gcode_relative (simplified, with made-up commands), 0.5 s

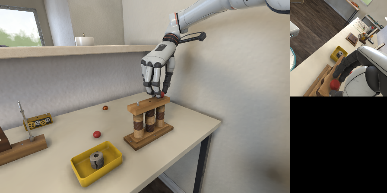R 549 -110 181, 1 0 -100, -11 99 0, 33, tips 21 39 176, 34 93 178, 9 94 178, -14 57 94, -31 56 84. Base. Camera 186 276 360, 72 -60 -36, -65 -76 -1

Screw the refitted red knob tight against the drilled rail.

G91 G1 X-0.2 Y-0.1 Z-0.7 A0.0 B-0.1 C-1.2 S21.3
M100 (thumb) 0.1 4.9 0.0
M100 (index) 0.1 -7.4 0.1
M100 (middle) 0.0 -6.1 0.1
